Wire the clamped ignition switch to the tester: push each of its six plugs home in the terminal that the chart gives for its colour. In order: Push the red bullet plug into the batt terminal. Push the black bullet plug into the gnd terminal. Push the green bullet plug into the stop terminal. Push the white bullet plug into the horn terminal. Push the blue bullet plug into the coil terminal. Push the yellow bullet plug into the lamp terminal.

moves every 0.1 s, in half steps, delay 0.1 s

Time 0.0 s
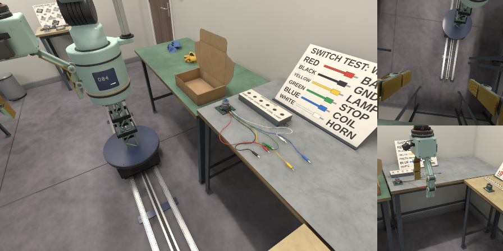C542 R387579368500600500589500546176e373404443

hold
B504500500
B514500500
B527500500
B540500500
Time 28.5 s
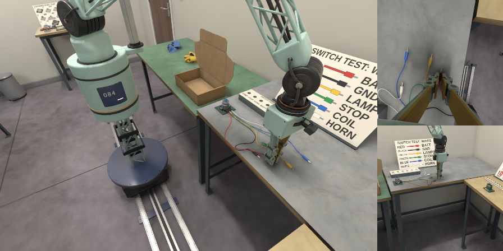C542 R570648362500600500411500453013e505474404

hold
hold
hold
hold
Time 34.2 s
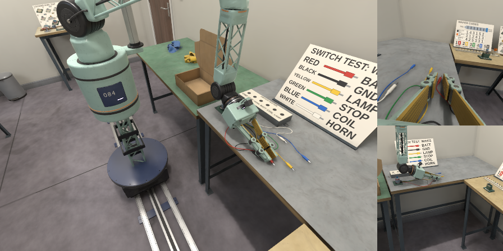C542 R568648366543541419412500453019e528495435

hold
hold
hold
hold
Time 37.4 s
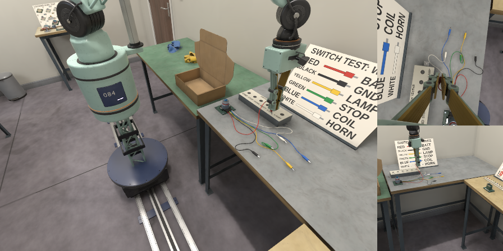C542 R585623416501600497411499454008e509451443

R522508562538500517500
R521508561538500517500
R522508560536500516500
R519514560536500516500
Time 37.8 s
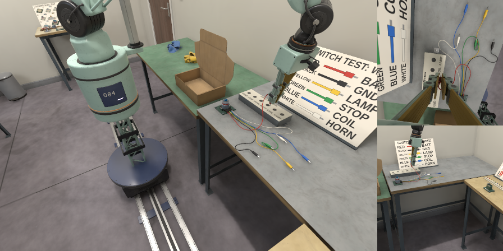C542 R590624429488597520412499453008e516464440

R517524553533502514500
R511538533523502510500
R502544513
R497530500
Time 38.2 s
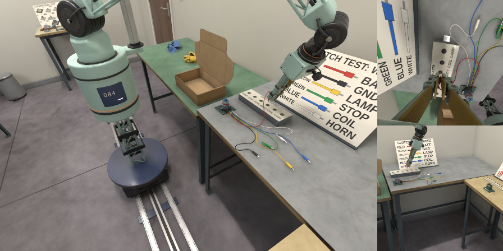C542 R593630437480591535412499453008e522478437

R497510497501502499500
hold
hold
hold
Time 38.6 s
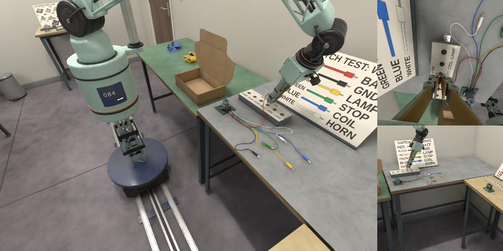C542 R592632437481591536411500454008e522479436

hold
hold
R500502497507500495500
R500504497512500489500
R500504497511500491500
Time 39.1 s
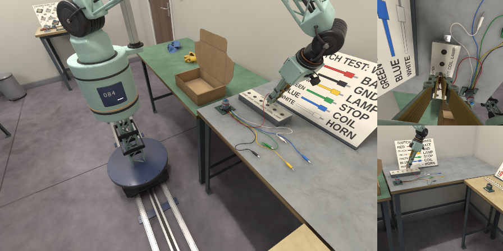C542 R592632437483591538412503453008e521479434

hold
hold
hold
hold
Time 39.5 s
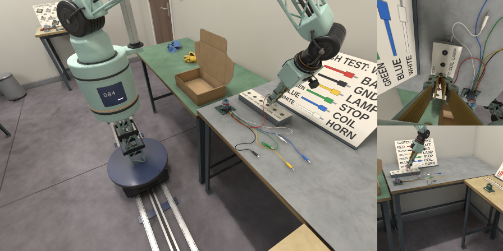C542 R592632437486590541412507454008e521479433

R500502497
hold
R501504499
R500506500
R500510500
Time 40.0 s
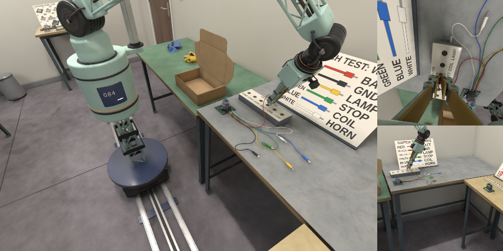C542 R592633436486590541412507454008e521479432

R500512500
R500516500
R500520500
R500520500
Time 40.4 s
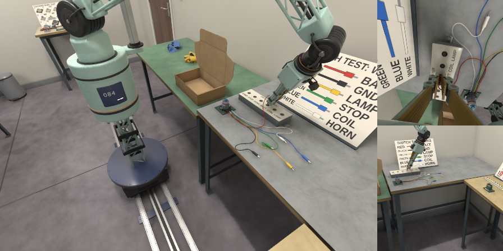C542 R592635436485590542412507454008e522481432

R500518500
hold
hold
hold
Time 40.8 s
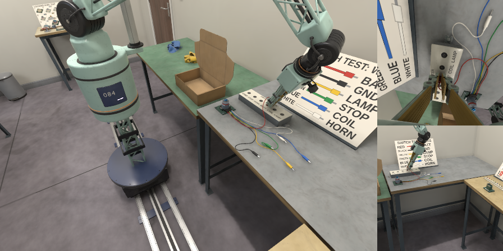C542 R592636436485589542412507454008e522482432

R500502500
R500498500
hold
R500496500
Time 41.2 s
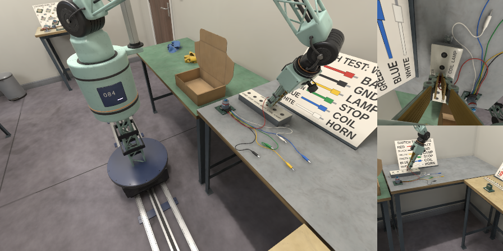C542 R592636436486590541412507454008e522481432

hold
hold
R500498500501500499511
R500500500
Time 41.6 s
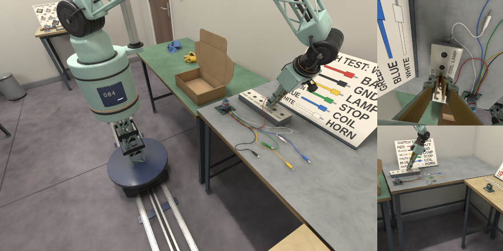C542 R592636436486590541412508454008e522481432

hold
hold
hold
hold
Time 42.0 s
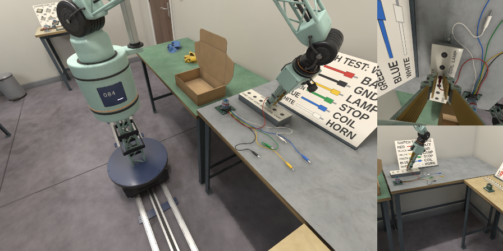C542 R592636437486590542412508454019e522481432

hold
hold
R504474490
R506450478497502500500
R498442460489504498500
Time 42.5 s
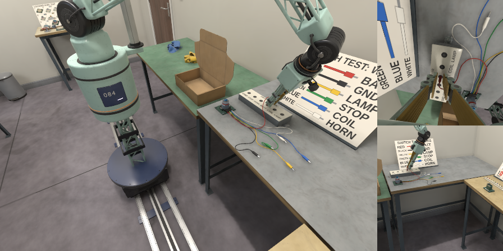C542 R593631434487590541411508454019e520478431

R483458450478508494500
R474478448471510490500
R469494451467512489500
R466504454465512491500
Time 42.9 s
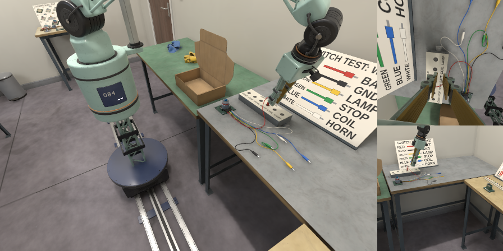C542 R588626424495597525409506460019e513462433

R466504454463512491500
R466504454463512491500
R466506457463512491500
R469506459464510492500
